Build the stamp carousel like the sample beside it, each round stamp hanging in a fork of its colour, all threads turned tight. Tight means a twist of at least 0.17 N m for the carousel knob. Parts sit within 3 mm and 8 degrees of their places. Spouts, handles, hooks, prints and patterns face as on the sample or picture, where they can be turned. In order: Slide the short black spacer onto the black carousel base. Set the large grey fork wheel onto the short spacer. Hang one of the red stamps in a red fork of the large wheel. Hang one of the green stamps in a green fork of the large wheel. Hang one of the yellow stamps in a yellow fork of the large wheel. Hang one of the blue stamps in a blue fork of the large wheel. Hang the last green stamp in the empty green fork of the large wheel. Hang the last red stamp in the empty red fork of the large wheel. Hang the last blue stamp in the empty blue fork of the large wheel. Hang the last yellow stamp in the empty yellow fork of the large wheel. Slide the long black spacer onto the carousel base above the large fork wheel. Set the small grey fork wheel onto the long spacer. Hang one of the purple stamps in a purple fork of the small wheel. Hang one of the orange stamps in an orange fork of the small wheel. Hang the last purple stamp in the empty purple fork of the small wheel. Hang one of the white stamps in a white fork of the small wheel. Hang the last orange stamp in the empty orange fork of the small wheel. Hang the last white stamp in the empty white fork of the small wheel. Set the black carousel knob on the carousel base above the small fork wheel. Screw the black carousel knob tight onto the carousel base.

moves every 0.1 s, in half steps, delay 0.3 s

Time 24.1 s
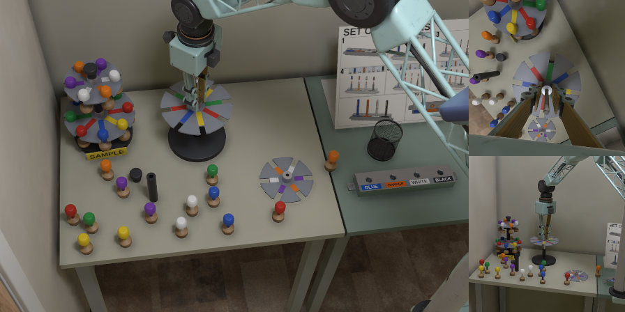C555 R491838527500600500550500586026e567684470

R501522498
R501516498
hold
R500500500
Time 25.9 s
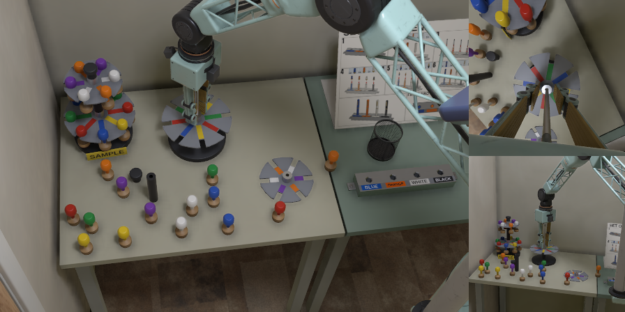C555 R490846527500600500550500586040e565688472

R499392502
R500390500
R500402500
R500420500
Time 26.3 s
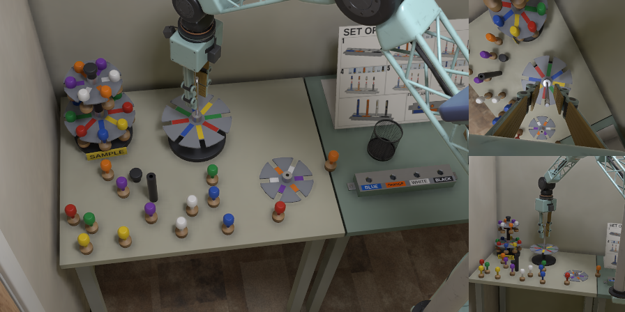C555 R491826526499600500550500586040e570679468

R501446498
R502468497
R510490487500502500500
R524506473
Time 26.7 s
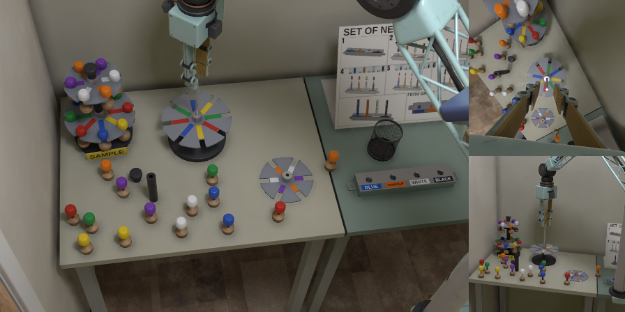C555 R491806526500600500550500586040e577670463

R539520457500504500500
R552530441
R563538430498504499500
R568540424498504499500
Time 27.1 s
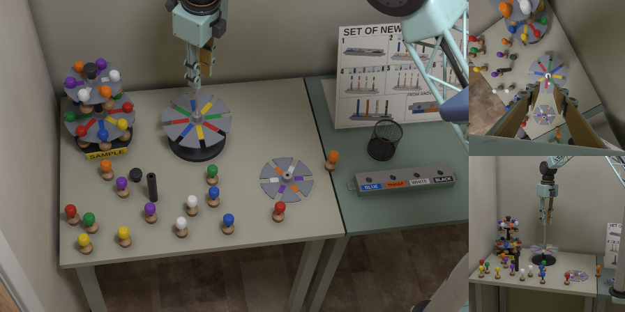C555 R494806523499600500551500586040e578667461

R570540425498506499500
R568542424
R567544425497504498500
R566544423498504496500
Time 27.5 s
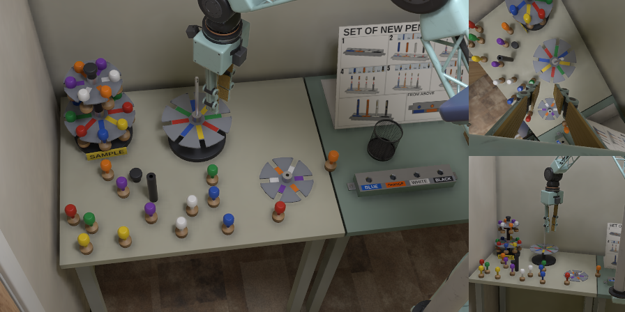C555 R507814508499600501554500584040e584659454

R568544424498506496500
R568544424497506498500
R567546425497504498500
R567548425497504498500
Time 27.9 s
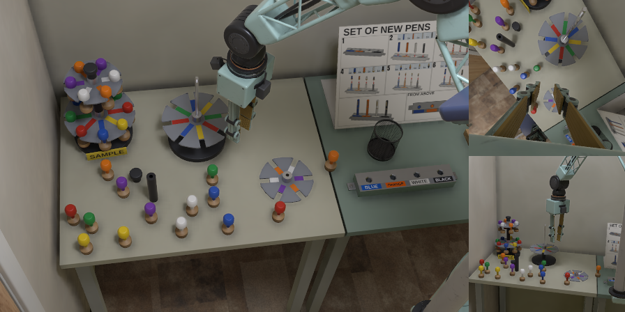C555 R522824490499600501557499582040e590652446

R564550426497504498500
R564554428497506498500
R558556434
R552558444498504499500
